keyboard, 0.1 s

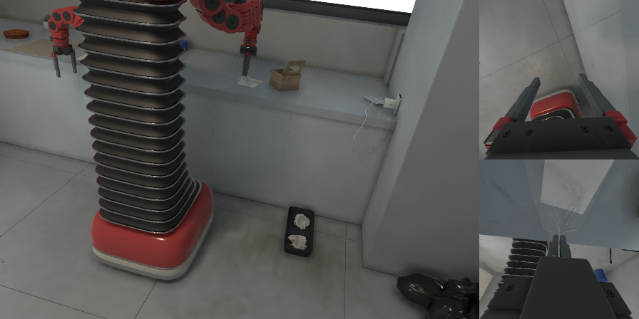R 75 576 1806, -9 92 -38, 97 0 -23, 2. L -816 639 1782, 0 100 1, 55 -1 84, 80. Camera 1290, 4 52 86, 100 -9 0

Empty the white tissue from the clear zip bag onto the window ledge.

R> a16 r5 w5 q1 z3
